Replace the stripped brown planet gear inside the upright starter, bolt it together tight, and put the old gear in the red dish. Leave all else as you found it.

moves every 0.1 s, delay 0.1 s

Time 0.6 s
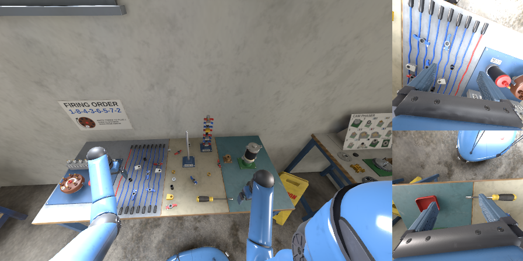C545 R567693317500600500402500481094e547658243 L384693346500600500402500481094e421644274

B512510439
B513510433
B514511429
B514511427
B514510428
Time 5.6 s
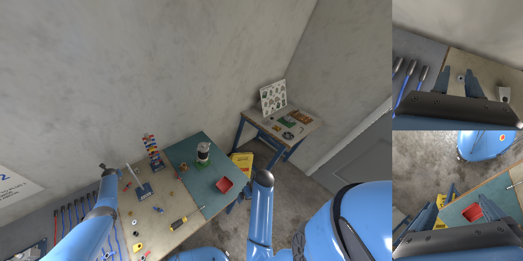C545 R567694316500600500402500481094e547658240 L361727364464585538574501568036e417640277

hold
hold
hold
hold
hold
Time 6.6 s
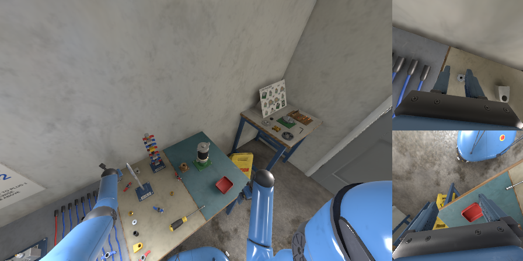C545 R567693317500600500402500481094e547658243 L361726365464585539574500568036e417640280

L511509505500505500500
L509507504501504500500
hold
hold
hold
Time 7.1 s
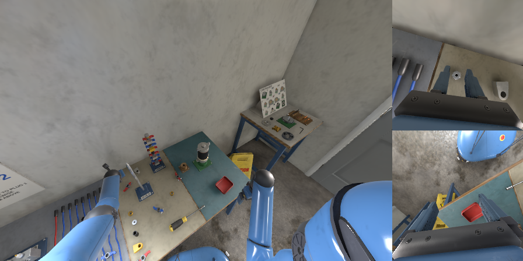C545 R567693317500600500402500481094e547658242 L364729366466585541577500564036e417639281

hold
hold
L500506500
L499512500500500500464
L499508500
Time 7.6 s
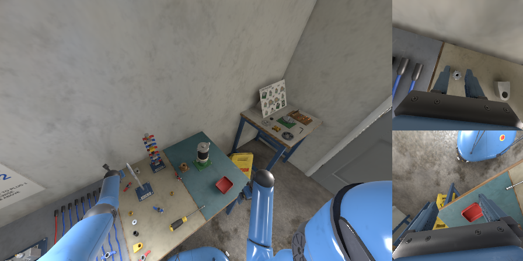C545 R567693317500600500402500481094e547658242 L364731366466585541577500564036e417639282

L500502500
hold
hold
hold
hold
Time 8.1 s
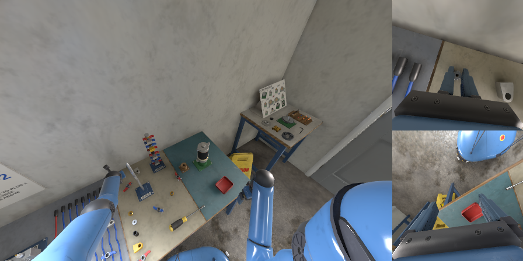C545 R567693317500600500402500481094e547658243 L364732366466585541577500564019e415636285

hold
L500489500
L500479499
L503474494
L507474488
L513480477
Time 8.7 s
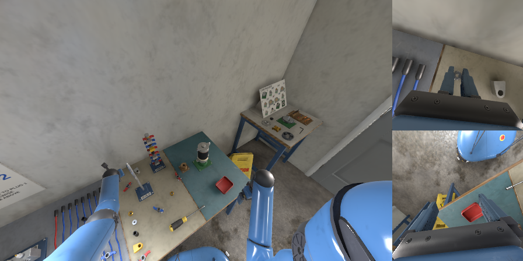C545 R567693317500600500402500481094e547658242 L365725365466585541577500564019e420643276

L518485468
L522488462
L524489458
L526490457
L529490459499501500500
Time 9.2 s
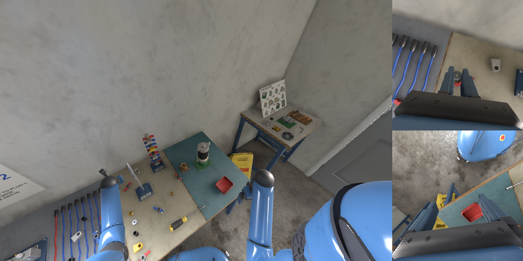C545 R567693317500600500402500481094e547658242 L375716347466584541577500564019e432655253

L534492464499502500500
L539494469500502500500
L544496476500503500500
L547497483500504500500
L549498489500505499500
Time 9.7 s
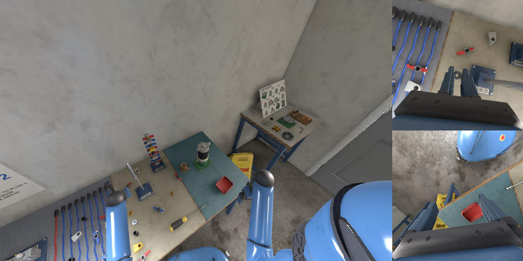C545 R567693317500600500402500481094e547658243 L395711329467585542579500561019e444658230

L551500494500505499500
L550501496500505500500
L548501497500505500500
L539501498500504499500
L528501499500503499500
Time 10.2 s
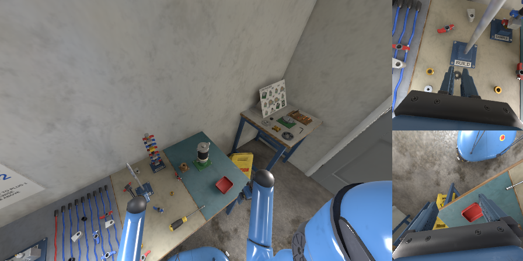C545 R567693317500600500402500481094e547658242 L422711325471584545584501554019e445657219

L515500499
hold
hold
hold
hold
hold
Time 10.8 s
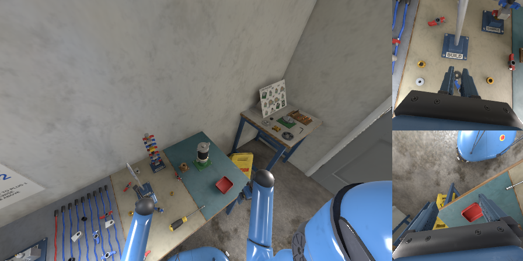C545 R567693317500600500402500481094e547658242 L429711324473585546586500552019e443657218

B501497501
B501491504
B502484507
B502477510
L503499501 B503471512
B504466515
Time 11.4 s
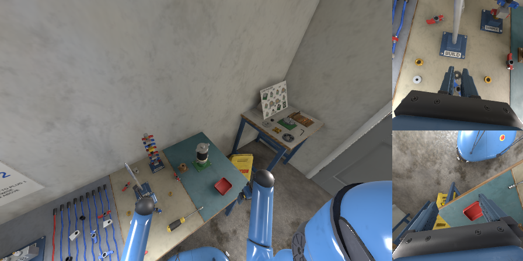C545 R567693317500600500402500481094e548658243 L430711325473585546586499552019e445657218

B505461517
B505457519
B505453521
B506449523
B507445524
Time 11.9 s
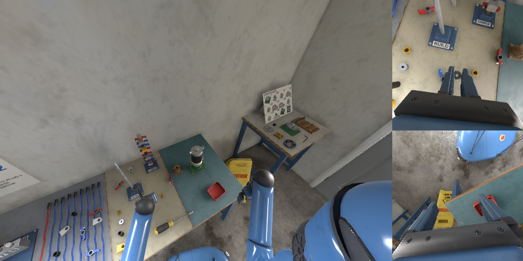C545 R567693317500600500402500481094e548658243 L430711325473585546586500552019e444657218

B507442525
B507440526
B508440527
B508439527
B507439527
